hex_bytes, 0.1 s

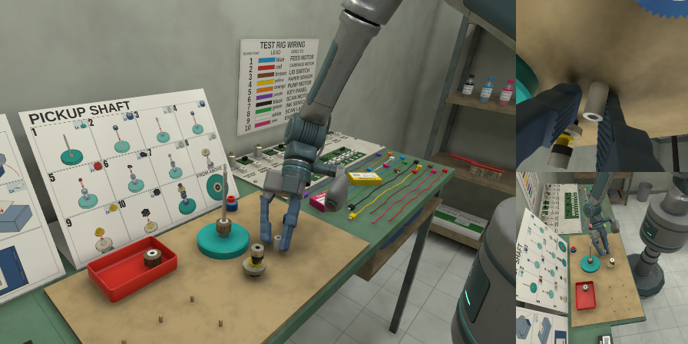R 71 420 577, -19 77 -61, 96 0 -29, 20. Base. Camera 1248, 3 41 91, 100 -6 0

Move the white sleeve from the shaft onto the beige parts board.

7ED8107F0800800800AD7800800800
